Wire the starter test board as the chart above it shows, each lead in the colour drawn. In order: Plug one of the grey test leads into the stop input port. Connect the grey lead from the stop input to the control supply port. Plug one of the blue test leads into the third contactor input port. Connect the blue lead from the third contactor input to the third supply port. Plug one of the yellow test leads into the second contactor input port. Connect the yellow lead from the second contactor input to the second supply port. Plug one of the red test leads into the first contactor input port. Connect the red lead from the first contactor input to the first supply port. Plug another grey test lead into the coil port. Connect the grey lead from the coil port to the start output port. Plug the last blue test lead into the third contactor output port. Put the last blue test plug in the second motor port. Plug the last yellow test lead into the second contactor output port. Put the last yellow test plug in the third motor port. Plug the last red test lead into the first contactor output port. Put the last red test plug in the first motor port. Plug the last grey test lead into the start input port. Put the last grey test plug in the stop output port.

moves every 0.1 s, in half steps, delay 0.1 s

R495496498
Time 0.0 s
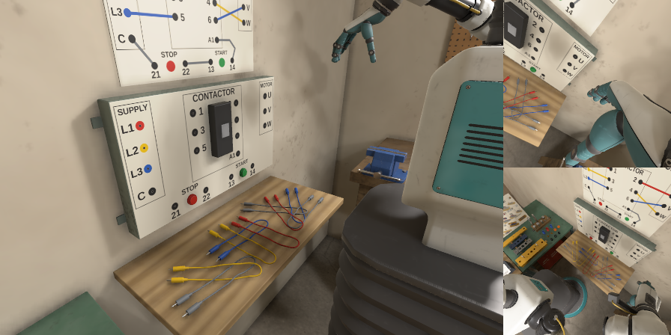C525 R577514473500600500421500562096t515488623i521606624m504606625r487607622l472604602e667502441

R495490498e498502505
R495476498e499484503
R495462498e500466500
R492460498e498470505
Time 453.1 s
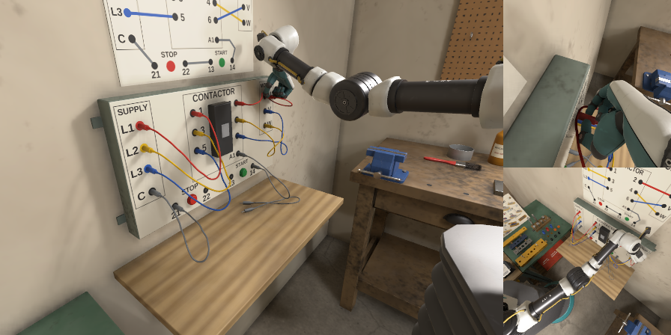C525 R514549499452587510562526574000t518535606i518557608m506543568r491540561l479539555e561532410

R507496492
R510498490i505478484m500500497r499501498l500501498
R512496489
R515496487
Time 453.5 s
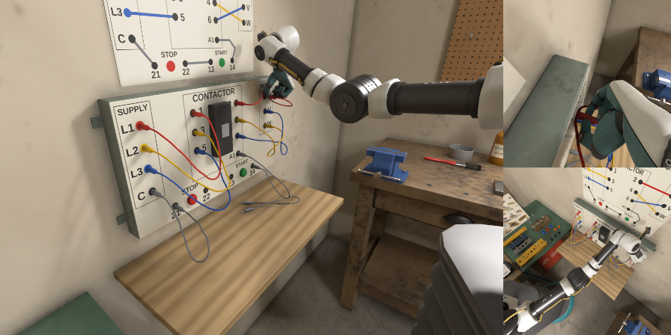C525 R514549498452587510562526574000t518535606i519556608m506543565r490541558l479540552e561533411

R517496486t502522485m500501499r500501499l500501499
R519496485
R519496485
R519498485m500501499r500501499
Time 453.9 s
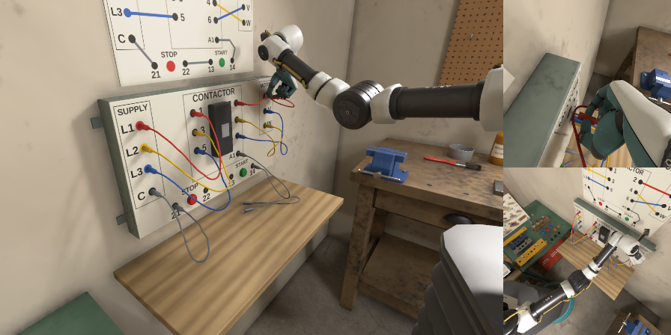C525 R517549496452587511562526574000t518535606i519556608m506544563r490541557l478541551e564537411

R517498486
R512496489
hold
hold
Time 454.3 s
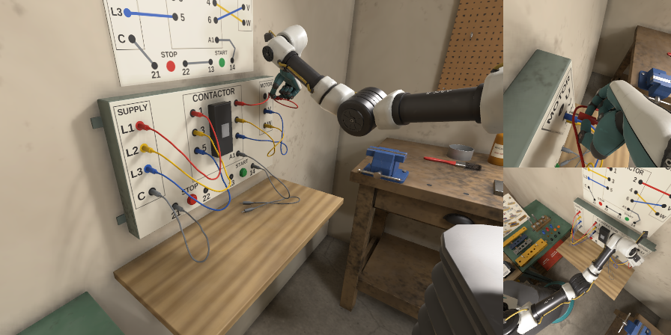C525 R519549494452587510562526574000t518535606i519556608m506545563r490542556l478541551e567542412

R502496495
hold
R508492491497496495500
R519486485490488483500
R528480477485482474500
R531478473482480473500
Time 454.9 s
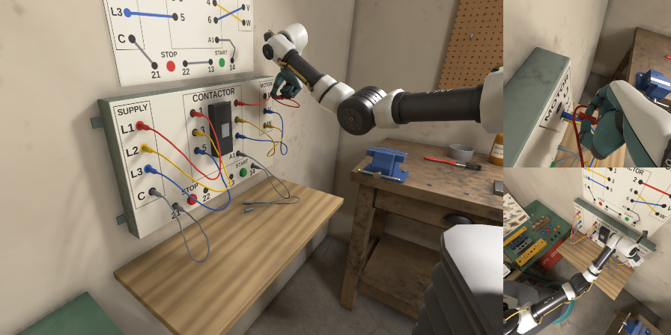C525 R521548493456589506561525575000t518535606i519556608m506545563r490542556l478541551e566540412

R531480473482480471500
R531480473482480471500
R524484477487484477500
R515490487493492488500
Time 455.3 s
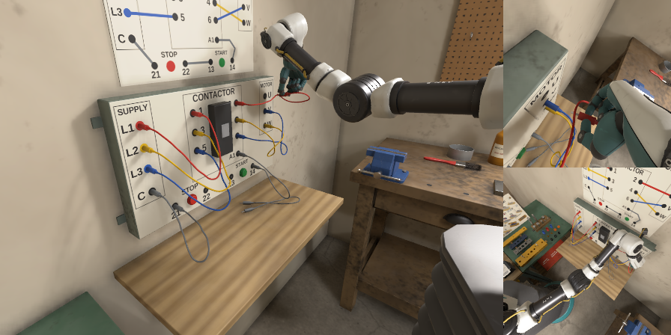C525 R527545488474596490555523580000t518535606i519556608m506545563r490542556l478541551e563532412

hold
hold
hold
hold
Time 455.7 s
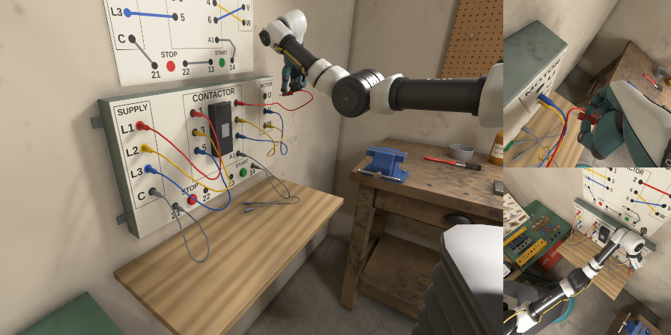C525 R529544487480597486553523581000t518535606i519556608m506545563r490542556l478541551e562531412

hold
hold
R500488496507508512500
R499482498516516523500
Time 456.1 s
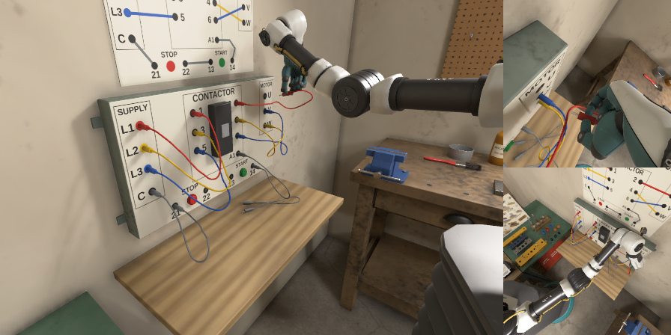C525 R529544487480597486553523581000t518535606i519556608m506545563r490542556l478541551e562531412

R498482501518520529500
R494486501518518529500
R489496504514516524500
R484508509511512519500
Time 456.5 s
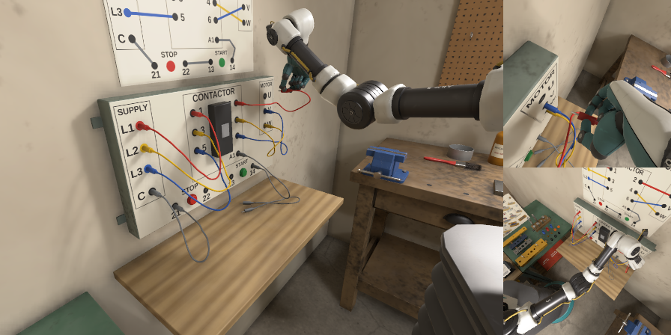C525 R527542488463593500559524577000t518535606i519556608m506545563r490542556l478541551e568539414

R478518515509512516500
R478522515509510511500
R486516508506506506500
R496506500
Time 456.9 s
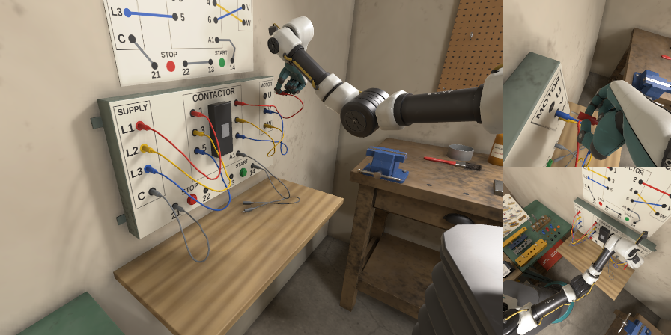C525 R523545491453588510562525574000t518536606i519556608m506545563r490542556l478541551e569543413

hold
R502494496
hold
hold
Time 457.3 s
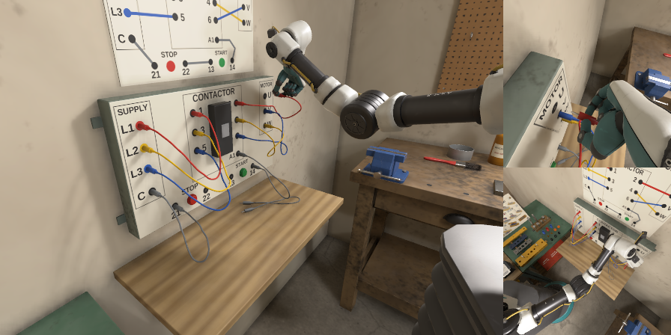C525 R522546492452587511563525574000t518536606i519556608m506545563r490542556l478541551e569544413

R490504506500498500500
R479510516500496500500
R472512520500496500500
R476510518500496500500
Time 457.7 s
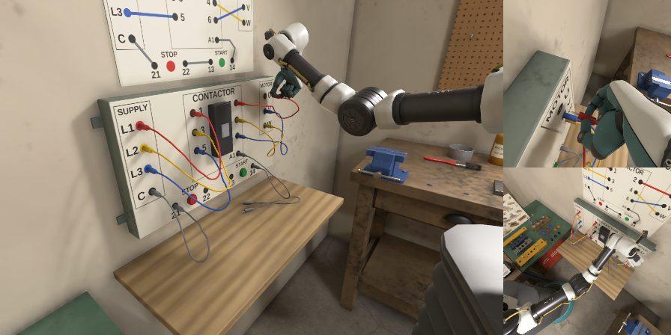C525 R519548494452587510561525575000t518536606i519556608m506545563r490542556l478541551e567542413

R484504512
R492498507
R498494501
hold
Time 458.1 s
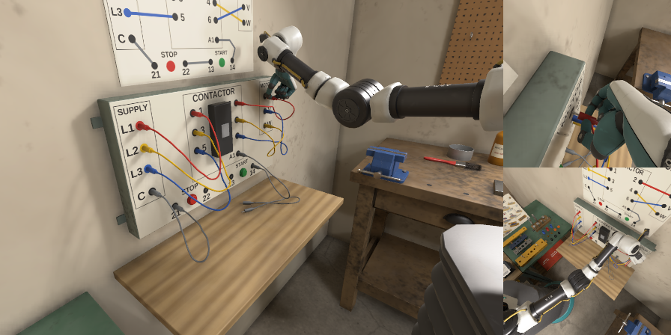C525 R516549497452587509560526575000t518535606i519556608m506545563r490542556l478541551e563536411

hold
hold
R502494499
R501492502
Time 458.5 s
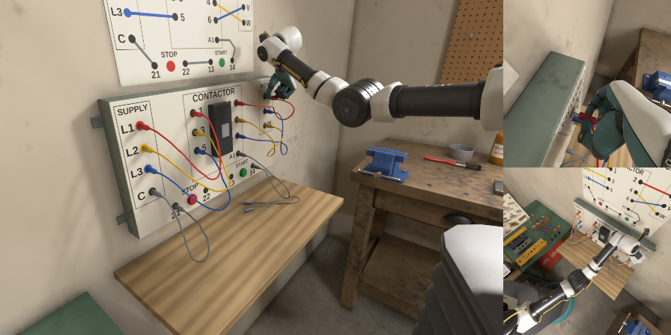C525 R515549497452587509560525575000t518536606i519556608m506545563r490542556l478541551e563536411

R498490504
R495492503
R491494505
R491496505
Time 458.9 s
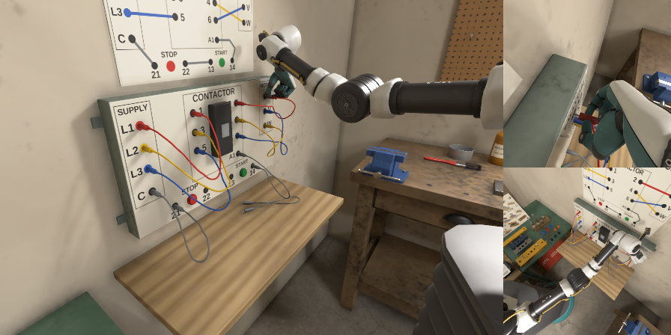C525 R515549498452587509561525575000t516536606i519556608m506545563r490542556l478541551e562533411

R494496501
hold
hold
R497496499t504518490i504483489r500501500
